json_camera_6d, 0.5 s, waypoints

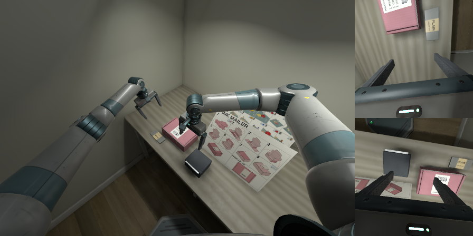R 72 120 723, 0 67 74, -69 -53 49, 128. L -174 -51 922, 19 52 83, -70 67 -26, 128. Base. Camera 806, 0 -68 -74
{"right": {"position": [0.072, 0.120, 0.723], "rotation": [-0.722, 0.511, -0.467, -0.692, -0.534, 0.487], "gripper": 0.128}, "left": {"position": [-0.174, -0.051, 0.922], "rotation": [0.691, 0.530, -0.491, -0.697, 0.667, -0.262], "gripper": 0.128}, "base": [0.000, 0.000, 0.000]}

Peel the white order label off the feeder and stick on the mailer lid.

{"done": true}
